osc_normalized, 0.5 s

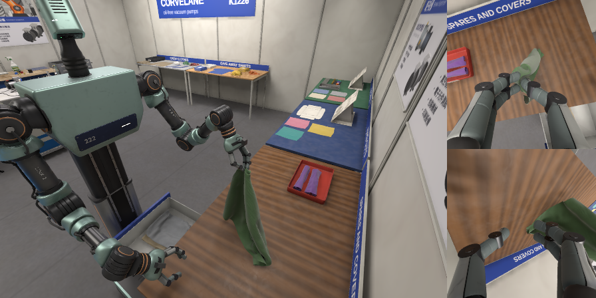R 492 -85 957, 28 60 -74, -41 78 48, 40, tips 0 -29 146, 12 28 147, -12 28 147. L 539 290 1191, 47 0 -88, -25 -96 -13, 0, tips 0 7 147, 12 -9 147, -12 -9 148. Base. Camera 852 -301 1716, -48 69 -55, 82 57 -2

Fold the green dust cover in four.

[-0.004, 0.000, -0.012, 0.000, 0.000, 0.000, 0.37, 0.000, 0.000, 0.000, 0.000, 0.000, 0.000, 0.000, 0.000, 0.000, -0.006, -0.008, 0.013, 0.004, -0.007, 0.005, 1.00, 0.000, 0.000, 0.000, 0.000, 0.000, 0.000, 0.000, 0.000, 0.000, 0.000, 0.000, 0.000]
